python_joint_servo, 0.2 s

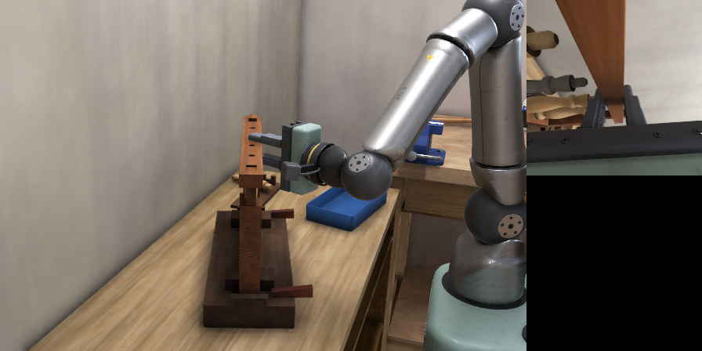R joints -27 7 28 128 -100 83 45, 460 208 247, 92 -39 -2, 1 -2 100, 21. Torso joints 247. Base. Camera 135 1178 568, 29 -89 -34, -95 -31 2
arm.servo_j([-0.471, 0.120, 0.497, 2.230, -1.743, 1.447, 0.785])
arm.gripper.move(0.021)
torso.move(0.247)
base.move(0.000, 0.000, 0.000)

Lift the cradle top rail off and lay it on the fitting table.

arm.servo_j([-0.470, 0.114, 0.494, 2.230, -1.760, 1.460, 0.770])
arm.gripper.move(0.000)
